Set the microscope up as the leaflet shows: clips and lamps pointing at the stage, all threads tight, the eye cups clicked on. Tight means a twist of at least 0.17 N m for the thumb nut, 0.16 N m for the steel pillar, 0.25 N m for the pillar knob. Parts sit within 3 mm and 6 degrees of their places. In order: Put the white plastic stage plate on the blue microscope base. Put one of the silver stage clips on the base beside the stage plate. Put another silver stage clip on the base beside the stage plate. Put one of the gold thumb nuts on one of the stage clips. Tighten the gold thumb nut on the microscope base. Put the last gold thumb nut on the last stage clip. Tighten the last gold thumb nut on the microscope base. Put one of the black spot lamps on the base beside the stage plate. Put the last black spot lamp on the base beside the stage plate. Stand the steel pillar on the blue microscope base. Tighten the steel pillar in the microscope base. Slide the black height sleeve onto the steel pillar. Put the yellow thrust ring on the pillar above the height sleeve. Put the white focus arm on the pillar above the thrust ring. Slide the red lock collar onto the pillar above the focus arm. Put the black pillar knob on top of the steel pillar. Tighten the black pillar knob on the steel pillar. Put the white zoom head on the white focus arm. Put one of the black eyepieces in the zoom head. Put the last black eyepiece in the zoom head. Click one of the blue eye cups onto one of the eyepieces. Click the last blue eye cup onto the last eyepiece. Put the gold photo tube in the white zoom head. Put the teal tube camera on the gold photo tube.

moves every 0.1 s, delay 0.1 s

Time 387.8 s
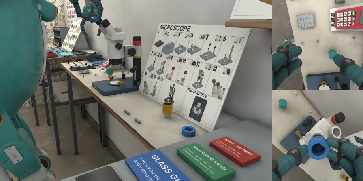C519 R456498490553579531585452477026t500477645i512521646m488521646e480429426 L439518557500600500594500534052t500535646i512466646m488467646e367454574

hold
R501503501
R503506502
R503506501
R503504501
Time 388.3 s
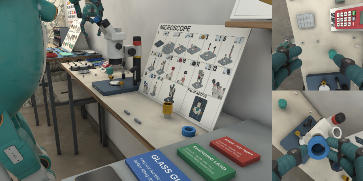C519 R457499490553579531584452477026t500477645i512521646m488521646e481430427 L439518557499600500594500534052t500535646i512466646m488467646e367454574

R502504501
R502504501
hold
hold
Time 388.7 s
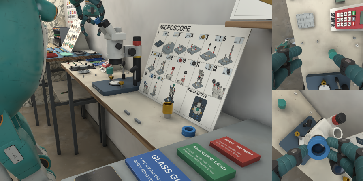C519 R458500491553579531584452477026t500478645i512521646m488521646e481430427 L439518557500600500594500534052t500535646i512466646m488467646e367454574

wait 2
R501502500
R500501500t500522492i500481493m500482494
Rt500508498i500493498m500494498
Rt500499500i500501500m500501500
Rt500498500i500502500m500502500
